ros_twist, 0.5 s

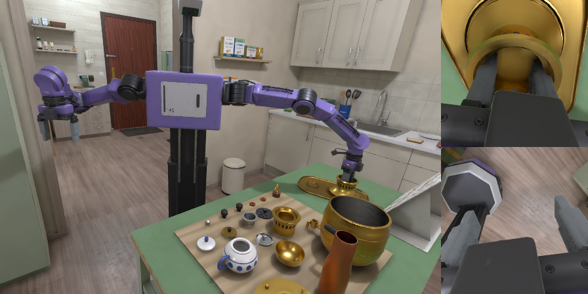R 320 -429 285, 0 0 -100, 0 -100 0, 94. L 167 804 71, 0 0 -100, 59 -81 0, 41. Base. Camera 1156 121 578, -94 5 -34, 3 100 6

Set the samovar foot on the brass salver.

right_twist: {linear: {x: 0.000, y: 0.000, z: 0.000}, angular: {x: 0.00, y: 0.00, z: 0.00}}
right_gripper: {position: 0.094}
left_twist: {linear: {x: 0.000, y: 0.001, z: -0.008}, angular: {x: 0.00, y: 0.00, z: 0.00}}
left_gripper: {position: 0.046}
cmd_vel: {linear: {x: 0.000, y: 0.000}, angular: {z: 0.000}}
